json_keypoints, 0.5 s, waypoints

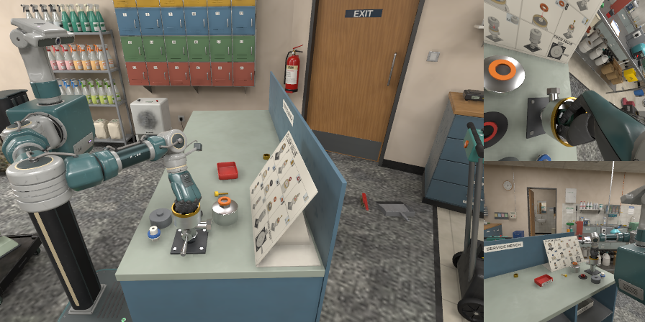R 516 -231 119, -32 4 -95, 74 -61 -28, 0, tips 15 38 124, 17 53 125, 7 44 64, -10 41 57, -22 41 52. Base. Camera 701 -906 648, -1 89 -46, 100 0 -1
{"arm": {"points": [554.9, -235.6, 232.5, 508.9, -224.5, 121.7, 523.7, -236.7, 116.2], "thumb": [14.7, 37.7, 123.9], "index": [16.5, 52.6, 124.8], "middle": [6.6, 44.1, 63.9], "ring": [-10.0, 40.9, 56.9], "little": [-21.6, 40.9, 52.0]}, "base": [0.0, 0.0, 0.000]}

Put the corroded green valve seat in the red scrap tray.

{"arm": {"points": [550.2, -231.3, 244.9, 512.4, -226.7, 130.7, 527.7, -239.3, 126.9], "thumb": [15.7, 43.5, 122.3], "index": [17.6, 48.2, 123.4], "middle": [6.6, 44.3, 64.4], "ring": [-10.2, 42.6, 56.7], "little": [-21.6, 41.6, 51.2]}}
